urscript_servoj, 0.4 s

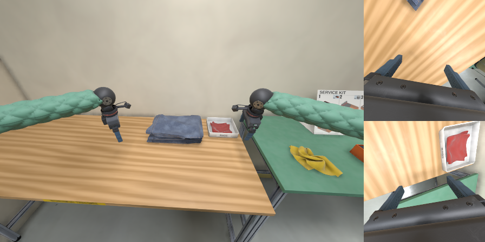R joints 86 60 -85 116 74 -82 -33, 756 -295 1015, 30 0 -95, 95 0 30, 110. L joints 90 66 -91 115 86 -85 -11, 707 368 1002, 9 0 -100, -87 -49 -8, 109. Torso joints 673. Base. Head 3 33. Camera 151 5 1452, 83 4 -55, 5 -100 0
servoj([1.4972, 1.0394, -1.4874, 2.0225, 1.2860, -1.4289, -0.5736]) # right
rq_move(0) # right
servoj([1.5777, 1.1526, -1.5933, 2.0116, 1.4935, -1.4898, -0.1936]) # left
rq_move(3) # left
set_torso([0.673])
set_base([0.000, 0.000, 0.0000])
set_head([0.0519, 0.5743])

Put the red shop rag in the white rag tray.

servoj([1.5272, 1.1166, -1.4979, 2.1186, 1.3810, -1.4912, -0.5648]) # right
servoj([1.5807, 1.1515, -1.5918, 2.0096, 1.4967, -1.4939, -0.1946]) # left
set_torso([0.670])
set_base([0.000, 0.000, -0.0003])
